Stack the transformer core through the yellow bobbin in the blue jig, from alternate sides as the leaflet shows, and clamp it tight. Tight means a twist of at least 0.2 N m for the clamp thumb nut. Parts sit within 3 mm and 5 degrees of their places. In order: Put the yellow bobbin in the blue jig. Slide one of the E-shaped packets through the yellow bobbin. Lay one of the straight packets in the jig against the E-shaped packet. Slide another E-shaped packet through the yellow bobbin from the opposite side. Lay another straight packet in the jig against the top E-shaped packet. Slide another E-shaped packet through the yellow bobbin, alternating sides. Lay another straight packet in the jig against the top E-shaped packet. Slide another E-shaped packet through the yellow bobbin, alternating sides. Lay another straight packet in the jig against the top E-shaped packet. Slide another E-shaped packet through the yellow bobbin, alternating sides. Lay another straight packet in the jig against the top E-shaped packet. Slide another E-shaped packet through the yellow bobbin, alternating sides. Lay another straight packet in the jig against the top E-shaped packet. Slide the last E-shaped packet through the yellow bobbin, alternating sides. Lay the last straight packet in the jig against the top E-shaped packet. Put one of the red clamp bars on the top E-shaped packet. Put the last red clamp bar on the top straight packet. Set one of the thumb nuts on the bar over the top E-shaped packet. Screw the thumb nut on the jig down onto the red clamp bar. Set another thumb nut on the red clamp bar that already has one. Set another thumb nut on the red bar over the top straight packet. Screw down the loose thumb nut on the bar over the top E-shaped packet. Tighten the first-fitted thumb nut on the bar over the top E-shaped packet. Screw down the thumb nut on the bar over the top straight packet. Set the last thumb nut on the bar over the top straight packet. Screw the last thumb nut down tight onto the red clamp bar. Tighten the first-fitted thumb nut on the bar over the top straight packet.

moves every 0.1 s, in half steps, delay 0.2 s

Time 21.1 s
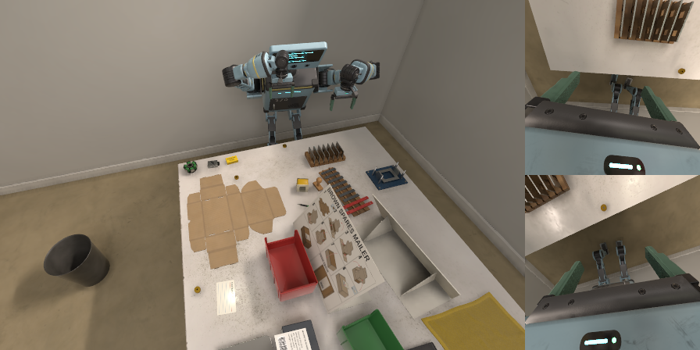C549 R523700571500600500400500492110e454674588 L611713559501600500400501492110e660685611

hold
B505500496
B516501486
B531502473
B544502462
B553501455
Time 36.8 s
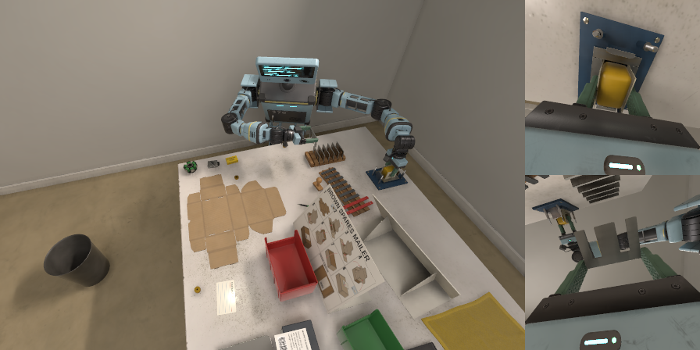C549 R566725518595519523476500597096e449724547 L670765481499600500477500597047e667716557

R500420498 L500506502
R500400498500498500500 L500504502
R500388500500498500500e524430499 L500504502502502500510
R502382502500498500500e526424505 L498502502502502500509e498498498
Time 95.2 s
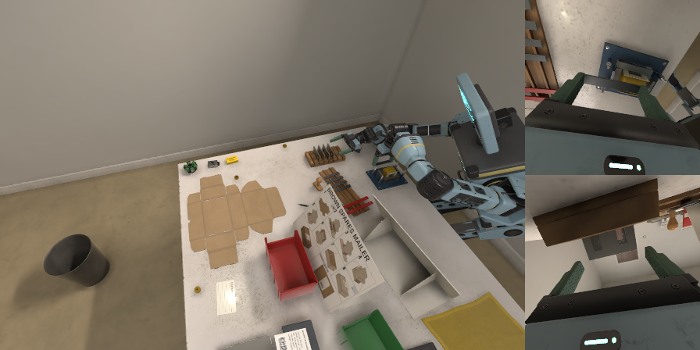C549 R602759527405521476524500403110e725767565 L657748482499600499597502526095e667702407

L519520511
L506512502
L502506500
L500502500
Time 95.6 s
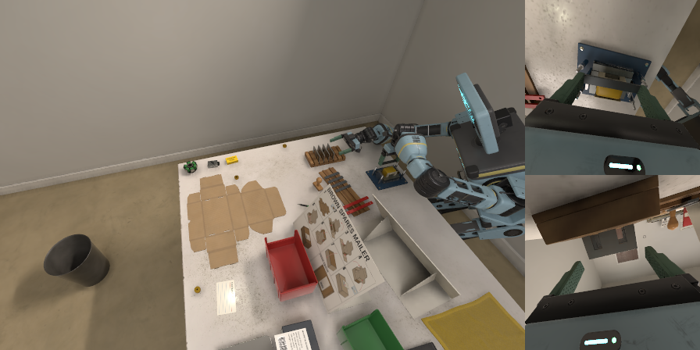C549 R602759527405521476524500403110e725767565 L667753487499600499597501524095e667704411

hold
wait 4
R496502498 L500506502500502500500
R490506497500500502500 L500516502
R484508497 L500530504
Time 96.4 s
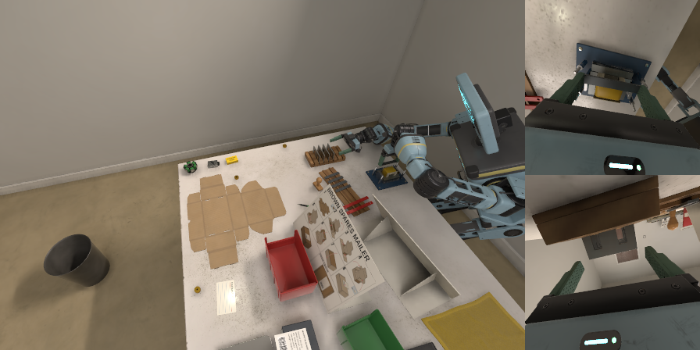C549 R602759527405521476524500403110e725767565 L667754487500600499597501524095e667704411

R482510497500498502494 L500540504
R482508495500498504500 L500546500e496520496
R484508495 L500542498e496518494
R488504497 L500532498e498512498
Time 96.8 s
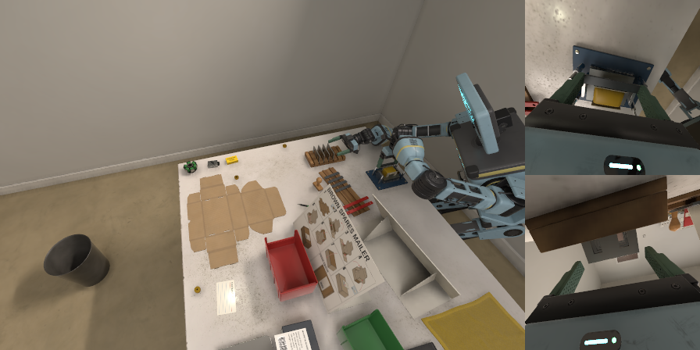C549 R599761526405519475525500403103e723766563 L667760487500600499597500523095e667708411

R494502498500500500478 L502520496
L500508498
L500508498500500500510
L500508498500500498505
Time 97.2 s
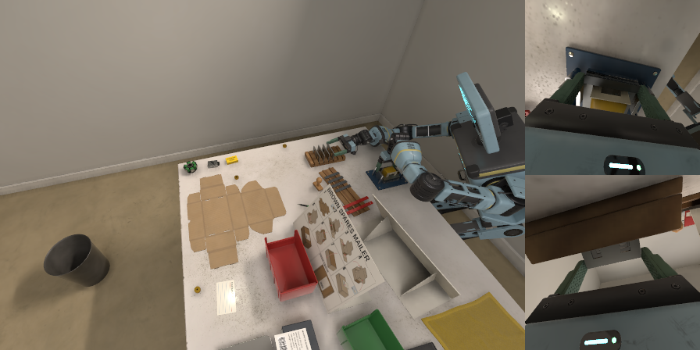C549 R596761525405518475525500403096e721765561 L667767487499600500597501523095e666710411

hold
hold
hold
hold
